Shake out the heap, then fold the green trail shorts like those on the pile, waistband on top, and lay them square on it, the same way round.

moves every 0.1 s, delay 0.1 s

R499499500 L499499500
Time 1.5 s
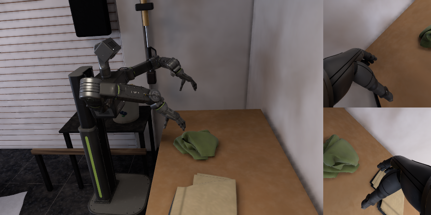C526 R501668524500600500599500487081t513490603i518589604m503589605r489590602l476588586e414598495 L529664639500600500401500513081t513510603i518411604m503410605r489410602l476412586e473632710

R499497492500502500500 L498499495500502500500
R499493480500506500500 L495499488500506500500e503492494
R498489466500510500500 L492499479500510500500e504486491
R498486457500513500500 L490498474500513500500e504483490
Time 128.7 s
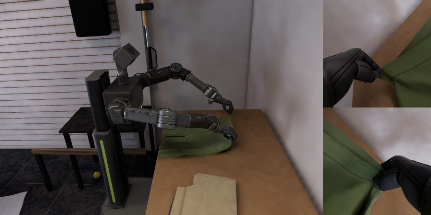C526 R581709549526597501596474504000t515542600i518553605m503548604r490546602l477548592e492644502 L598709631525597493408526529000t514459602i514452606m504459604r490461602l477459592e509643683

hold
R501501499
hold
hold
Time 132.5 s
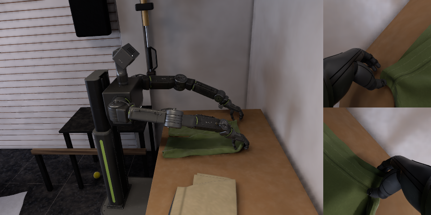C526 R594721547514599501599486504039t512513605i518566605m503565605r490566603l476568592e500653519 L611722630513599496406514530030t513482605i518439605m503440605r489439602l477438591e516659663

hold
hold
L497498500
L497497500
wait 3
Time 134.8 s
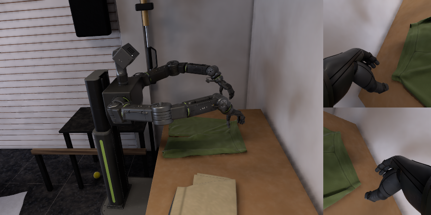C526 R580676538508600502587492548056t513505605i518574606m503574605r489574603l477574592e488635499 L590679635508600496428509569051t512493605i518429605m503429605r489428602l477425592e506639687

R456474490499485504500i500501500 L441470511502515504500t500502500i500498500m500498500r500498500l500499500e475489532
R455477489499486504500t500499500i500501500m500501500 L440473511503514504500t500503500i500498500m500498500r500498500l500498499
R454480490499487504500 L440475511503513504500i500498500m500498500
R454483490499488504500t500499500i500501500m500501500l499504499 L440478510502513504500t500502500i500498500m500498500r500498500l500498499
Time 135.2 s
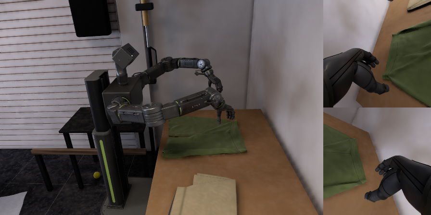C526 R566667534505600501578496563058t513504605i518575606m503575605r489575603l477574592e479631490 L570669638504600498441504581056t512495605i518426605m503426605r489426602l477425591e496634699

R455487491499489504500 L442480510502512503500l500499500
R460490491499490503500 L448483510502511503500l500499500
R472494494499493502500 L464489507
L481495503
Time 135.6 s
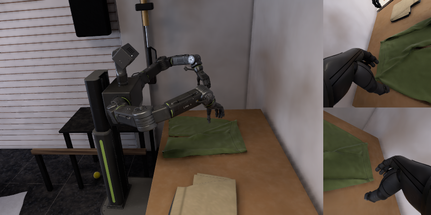C526 R551662530502600500569499572059t513504605i518575606m503575605r489575603l476577591e470631482 L551662640502600500452501588059t512497605i518425605m503425605r489424602l477423591e487634708

R495500499
hold
R499500500500500501500
hold
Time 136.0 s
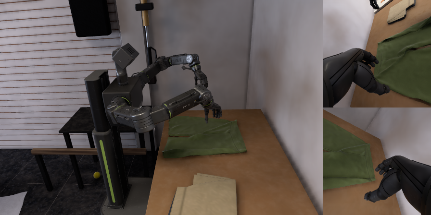C526 R550662530501600500568500574059t513504605i518575606m503575605r489575603l476577591e468631481 L549662641500600500454500589059t512497605i518425605m503425605r489424602l477423591e485635709

hold
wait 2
R500500500 L500500500
hold
hold
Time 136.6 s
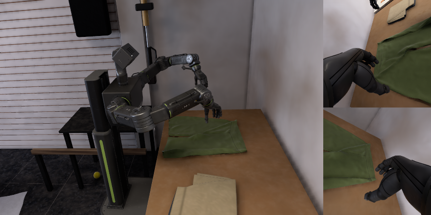C526 R549662530500600500567500574059t513504605i518575606m503575605r489575603l476577591e468631481 L549662641500600500454500589059t512497605i518425605m503425605r489424602l477423591e485635709

R499500500
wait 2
L482504508499504500500
L465509517499508500500t500499500i500501500m500501500r500501500l500501500
L450516524499512500500t501496500i500504500
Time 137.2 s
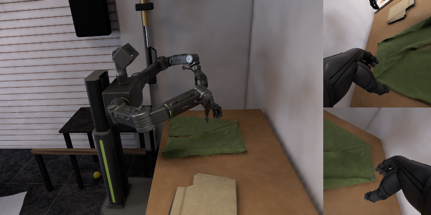C526 R550662530500600500567500574059t513504605i518575606m503575605r489575603l476577591e469631481 L548662641500600500455500589059t512497605i518425605m503425605r489424602l477423591e484635710

L444521527499514500500t500499500i500502500m500502500r500502500l500502501
L442527527499516500500t500495500i500504500m500502500
L443532526498517500500t500499500i500501500m500502500r500502500
L447538524498518501500t500496500i500503500
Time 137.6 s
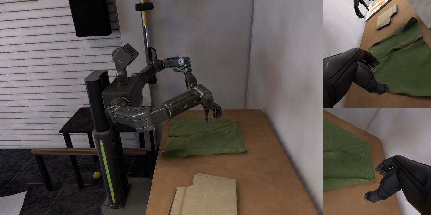C526 R550662530500600500567500574059t513504605i518575606m503575605r489575603l476577591e469631481 L530669649501600498468502595054t512494605i518428605m503426605r489426602l477424592e470643719

L452542521498519501500t500499500i500500501m500502500r500502500l500502500
L458546517499519501500t500500499l500500499
L464547513499518500500t500501500i499500500m500500499r500502500l500501500
Re502500501 L472548509499516500500i500501500m500501500e482510503
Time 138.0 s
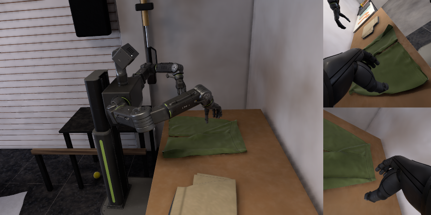C526 R550662530500600500567500574059t513504605i518575606m503575605r489575603l476577591e469631481 L513683655501600496489504599050t513492604i518429606m503429605r489428602l477427592e454649723

L478547506499515500500
L485546504500513501500
L489543502500510501500
L493530501500506500500
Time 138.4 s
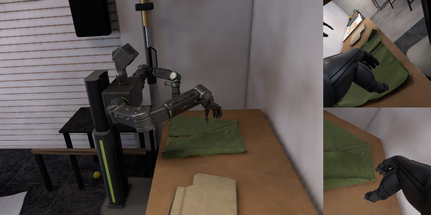C526 R550662530500600500567500574059t513504605i518575606m503575605r489575603l476577591e469631481 L505699657500600495508505600050t513493605i518430606m503429605r489429602l477427592e449652724

L496515500
hold
hold
hold
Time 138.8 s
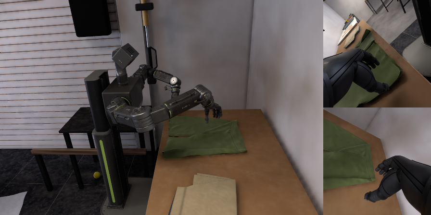C526 R550662530500600500567500574059t513504605i518575606m503575605r489575603l476577591e469631481 L503707658500600494513506599050t513493605i518430606m503429605r489429602l477427592e449652724

L499506500
L499512500501500500500
L499519501
L499522501
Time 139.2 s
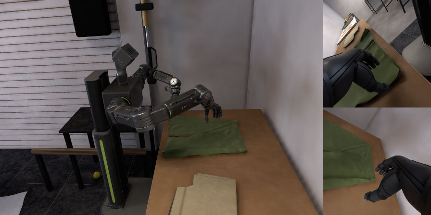C526 R550662530500600500567500574059t513504605i518575606m503575605r489575603l476577591e469631481 L503710658500600495513505599050t513493605i518430606m503429605r489429602l477427592e450652724

L498525501501500500500
L498525501
L498523501
L499519501
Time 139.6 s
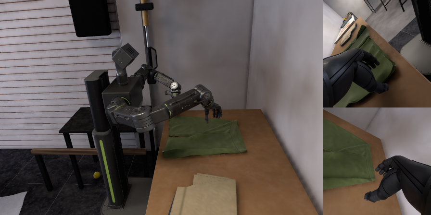C526 R550662530500600500567500574059t513504605i518575606m503575605r489575603l476577591e469631481 L503718658499600496513504599050t513493605i518430606m503429605r489429602l477427592e452652724

L499512501501500499500
L499506500
hold
hold
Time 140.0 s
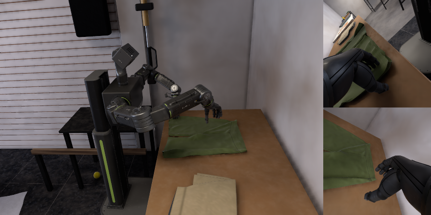C526 R550662530500600500567500574059t513504605i518575606m503575605r489575603l476577591e469631481 L503723658500600497513503599050t513493605i518430606m503429605r489429602l477427592e454652723

hold
hold
L499500500
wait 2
L499500500
L499501500
L499501499i500499500r500503500l500504500
L499500498t500494500i500502500m500502500r500505500l500506500
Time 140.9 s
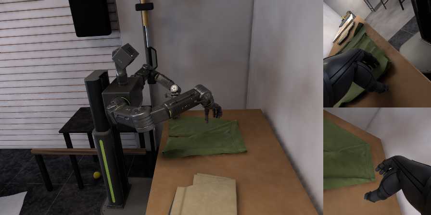C526 R550662530500600500567500574059t513504605i518575606m503575605r489575603l476577591e469631481 L503723658500600497513503599050t513493605i518430606m503429605r489429602l477427592e454652723

Lt500498500i500500499r500502500l500500499
L499499497t500496500i500503500m500505500r500503500l500502500
L499499497t500496500i500505500m500505500r500505500l500504500
L498499497m500505500
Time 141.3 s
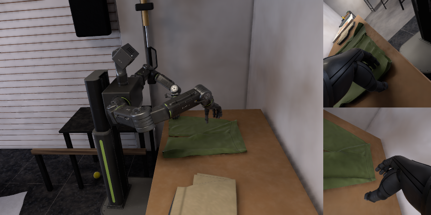C526 R550662530500600500567500574059t513504605i518575606m503575605r489575603l476577591e469631481 L503723658500600497513503599044t513489605i518432606m503433605r489433602l477431592e454652723

L498500497t500496500i500505500m500505500r500505500l500504500
L498500497t500496500i500506500m500505500l500504500
L499500497t500496500i500506500m500505500r500505500l500504500
L499499497t500495500i500506500m500505500l500504500
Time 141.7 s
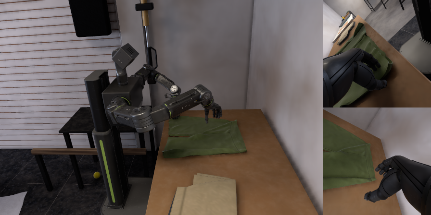C526 R550662530500600500567500574059t513504605i518575606m503575605r489575603l476577591e469631481 L503723657500600497513503599032t513484605i518439606m503439605r489439602l477438592e455652723

Lt500495500i500506500m500505500r500506500l500505500
L499499497t500495500m500504500
L498500497t500495500i500505500m500505500r500505500l500505500
L498501497t500495500m500504500l500504500
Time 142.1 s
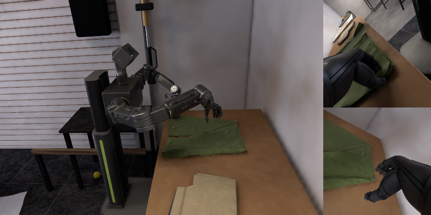C526 R550662530500600500567500574059t513504605i518575606m503575605r489576603l476577591e469631481 L503723656500600497513503599020t513478605i518446606m503445605r489446602l477443592e455652723

L498501497t500495500i500506500m500506500r500505500l500505500
L499501497t500494500l500504500
L499500497t500494500i500507500m500506500r500506500l500506500
L499500497t500493499i500508499m500506499r500506500l500506500
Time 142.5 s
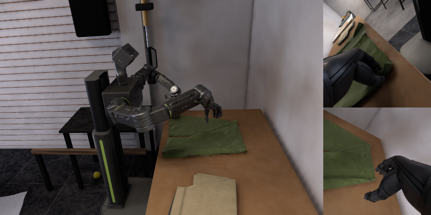C526 R550662530500600500567500574059t513504605i518575606m503575605r489575603l476577591e469631481 L503724655500600497513503599010t513473605i518451606m503451606r489451603l477449592e456652723

Lt500493500i500508499m500506500r500506500l500506500
L499500499t500493500i500508498m500506500r500506499l501506500
Lt500493500m500505500r500506499l501506500
Lt501491499m500505499
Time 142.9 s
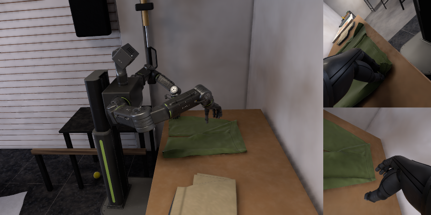C526 R550662530500600500567500574059t513504605i518575606m503575605r489575603l476577591e469631481 L503724654500600497513503599000t512469606i518457606m503457606r489458602l477456592e457652723

L499500500t502485495i499507497m500504497
Lt503474491i498513494m501508496
Lt504468487i497516492m501510495
hold
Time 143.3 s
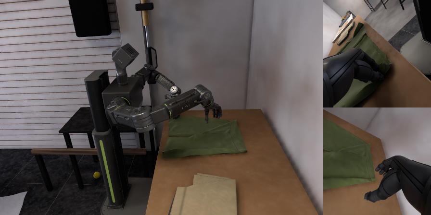C526 R550662530500600500567500574059t513504605i518575606m503575605r489575603l476577591e469631481 L503724654500600497513503599000t510467606i516457606m503458606r489461602l477460592e457652723

Li500518492
hold
hold
hold
L499498502
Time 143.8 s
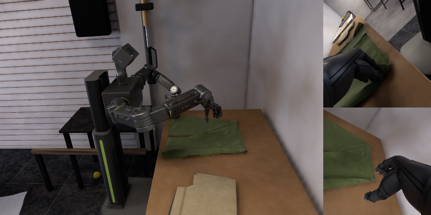C526 R550662530500600500567500574059t513504605i518575606m503575605r489575603l476577591e469631481 L503724654500600497513503599000t511466606i518457606m501459606r489461602l477460592e457652723

L500495505
L501494508
L502494510
L502496511500500501500
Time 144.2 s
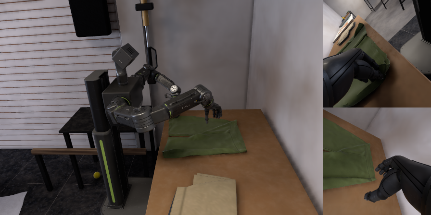C526 R550662530500600500567500574059t513504605i518575606m503575605r489575603l476577591e469631481 L503722656500600497513503599000t511466606i518457606m501459606r489461602l477460592e455652723

L503497512
L503498513
L503499514
L504499514
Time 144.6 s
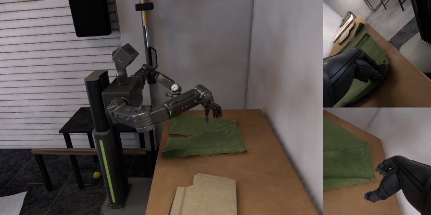C526 R550662530500600500567500574059t513504605i518575606m503575605r489575603l476577591e469631481 L504721660499600496513504599000t511466606i518457606m501459606r489461602l477460592e453652723

L503499514
L504500513
L503500511
L501500507
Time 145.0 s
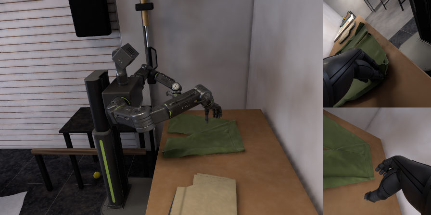C526 R550662530500600500567500574059t513504605i518575606m503575605r489575603l476577591e469631481 L505721665499600496513504599000t511466606i518457606m501459606r489461602l477460592e452652724

hold
L499499501
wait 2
L500499502t504473489i498515493m503507496r500499500l499500500
L500499504t503482494i499510496m502505497l500499500
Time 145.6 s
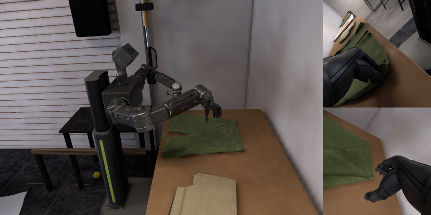C526 R550662530500600500567500574059t513504605i518575606m503575605r489575603l476577591e469631481 L505721666499600496513504599000t511466606i518457606m501459606r489461602l477460592e451652724

L500499505t502497498i499499499m501496498r500493500l499493500
L500499505t501498499i499500500m500500499r501497500l500497500
L500499505t501503498i498496499m501495499r500492500l500494500
L500499505t501501498i499500498m501498499r500498500l500497500
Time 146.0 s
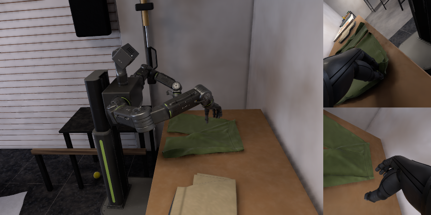C526 R550662530500600500567500574059t513504605i518575606m503575605r489575603l476577591e469631481 L506721668499600496513504599000t512466605i518454606m503455606r489456602l476455592e451652724

L500499505t501507498i499495498m501493499r500493500l501495500
L500499504t501513498i500488498m501488499r500491500l500489500
L500499503t501517499i500483499m500482498r501490500l500486500
Lt500512501i501488501m500488500r500487500l500490500
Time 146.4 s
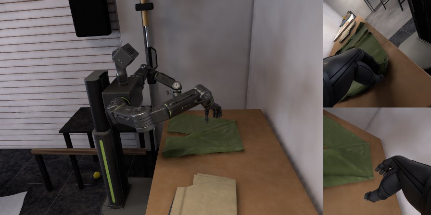C526 R550662530500600500567500574059t513504605i518575606m503575605r489575603l476577591e469631481 L506721669499600496513504599012t513473603i517449604m504448605r489449602l477449592e450652724

L499499500m499495501r500491500l500491500
hold
hold
L499487502t500502500i500498500m500498500r500497500l500497499
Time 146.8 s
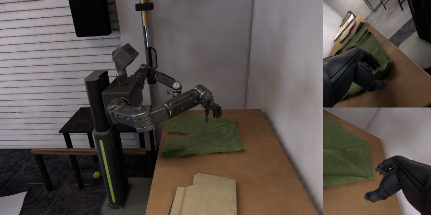C526 R550662530500600500567500574059t513504605i518575606m503575605r489575603l476577591e469631481 L506721670499600496513504599036t513485604i518436605m503436605r489437602l477436592e450652724

L500475504r500497500l500497499
L500465505t500504500i500496500m500496500r500495500l500495500
L500462503m500498500r500497500l500497500
L500462499t500504500i500497500m500497500r500497500l500497500
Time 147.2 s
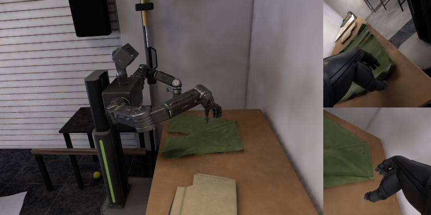C526 R550662530500600500567500574059t513504605i518575606m503575605r489575603l476577591e469631481 L506715671499600496513504599040t513487604i518434605m503434605r489433602l477431592e448652724

L501462495t500502500
L502462489501500500500t500503500i500497500m500497500r500497500l500498500
L503461483l500498500
L504462475t500503500i500497500m500497500r500498500
